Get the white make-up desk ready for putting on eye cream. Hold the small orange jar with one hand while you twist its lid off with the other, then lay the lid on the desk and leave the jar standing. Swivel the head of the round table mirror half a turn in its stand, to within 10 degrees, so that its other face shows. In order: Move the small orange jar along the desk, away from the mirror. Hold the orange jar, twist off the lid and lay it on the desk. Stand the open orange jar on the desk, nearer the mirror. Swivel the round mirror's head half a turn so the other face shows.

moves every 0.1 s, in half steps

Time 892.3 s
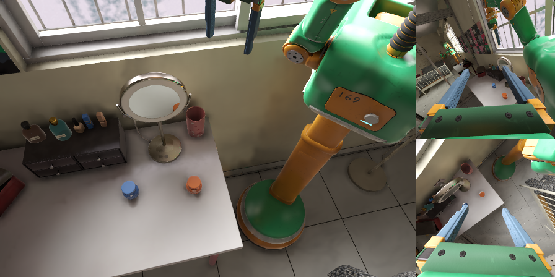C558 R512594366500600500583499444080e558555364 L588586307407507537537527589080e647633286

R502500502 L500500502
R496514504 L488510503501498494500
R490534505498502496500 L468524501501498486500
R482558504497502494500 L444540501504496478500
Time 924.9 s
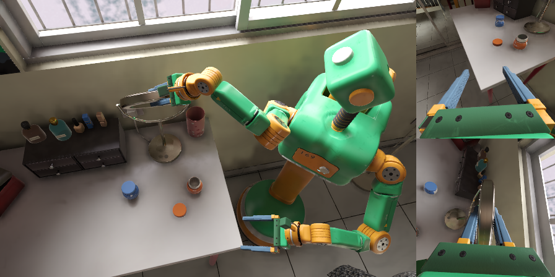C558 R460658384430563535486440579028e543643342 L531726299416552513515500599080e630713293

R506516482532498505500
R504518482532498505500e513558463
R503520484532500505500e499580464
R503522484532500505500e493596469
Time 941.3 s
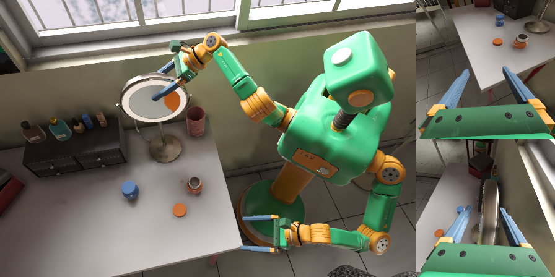C558 R460657392422561487482498598064e535633359 L531727299416553513515500599080e629713293

hold
hold
R514490503
R530478505
R547464508498500500500
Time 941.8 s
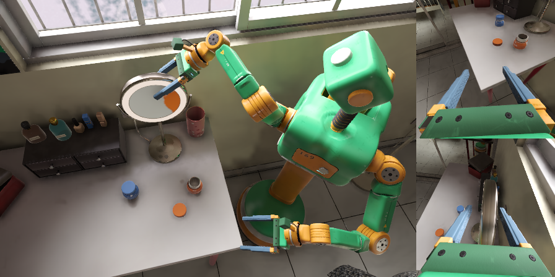C558 R462655392422561487482498598064e536632359 L531727299416553513515500599080e629713293

R563452511
R569444512496500500500
R567440510
R556440507
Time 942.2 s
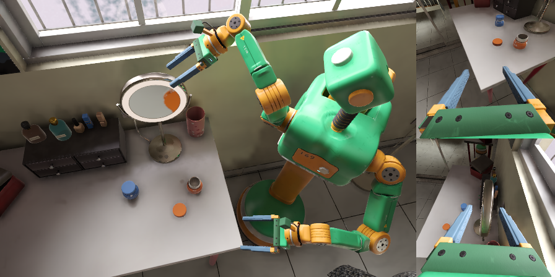C558 R476643394421560486482500598064e544628362 L531726299416553513515500599080e629713293

R536444501
R518460498
R508482499498500500500
hold
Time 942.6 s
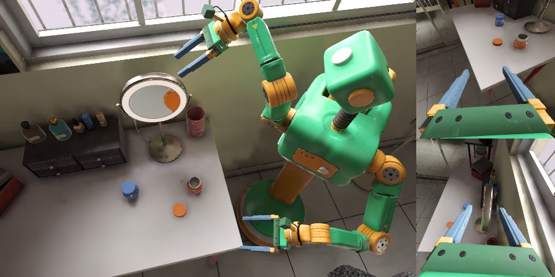C558 R481635394422561486482500598064e547626365 L531727299416553513515500599080e629713293

hold
R502498502
hold
hold
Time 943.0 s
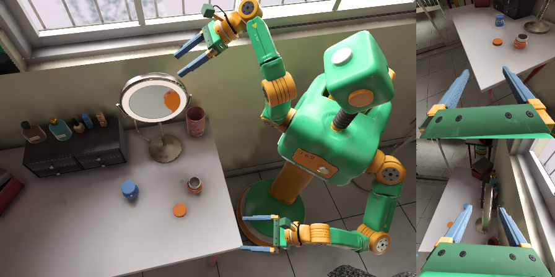C558 R480635394422561485482500598064e547626365 L531726299416553513515500599080e629713293

hold
hold
hold
hold
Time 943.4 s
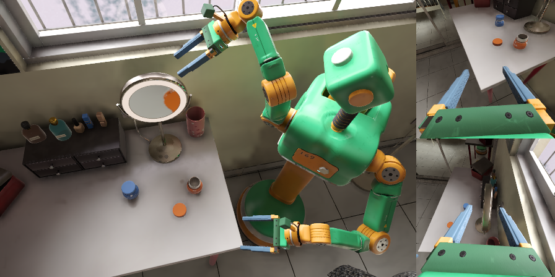C558 R480635394422561485482500598064e547626365 L531727299416553513515500599080e629713293

hold
hold
hold
hold
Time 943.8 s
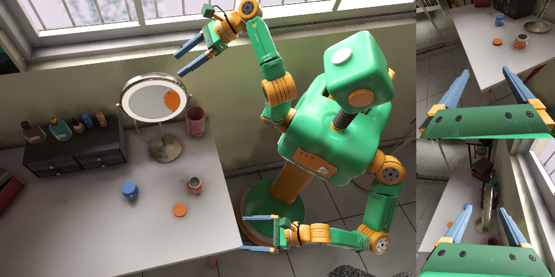C558 R480635394422561485482500598064e547626365 L531727299416553513515500599080e629713293

done
